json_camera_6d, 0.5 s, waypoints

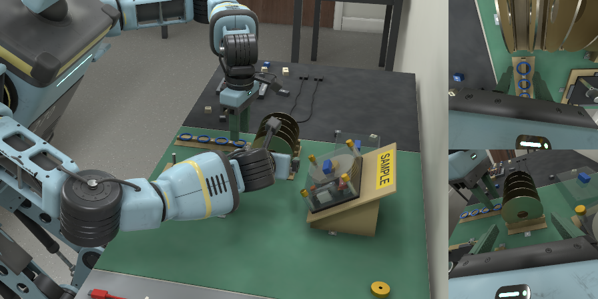R 96 20 1341, 21 -9 97, 97 12 -20, 110. L 37 -43 1480, 1 86 51, -48 45 -75, 41. Base. Camera 765, 0 -86 -51
{"right": {"position": [0.096, 0.020, 1.341], "rotation": [0.100, -0.989, -0.109, 0.973, 0.120, -0.198], "gripper": 0.110}, "left": {"position": [0.037, -0.043, 1.480], "rotation": [0.880, 0.239, -0.411, -0.475, 0.453, -0.754], "gripper": 0.041}, "base": [0.000, 0.000, 0.000]}

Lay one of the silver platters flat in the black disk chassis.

{"right": {"position": [0.103, 0.017, 1.368], "rotation": [0.099, -0.988, -0.117, 0.973, 0.120, -0.198], "gripper": 0.110}, "left": {"position": [0.037, -0.025, 1.490], "rotation": [0.880, 0.239, -0.411, -0.475, 0.453, -0.755], "gripper": 0.041}, "base": [0.000, 0.000, 0.000]}
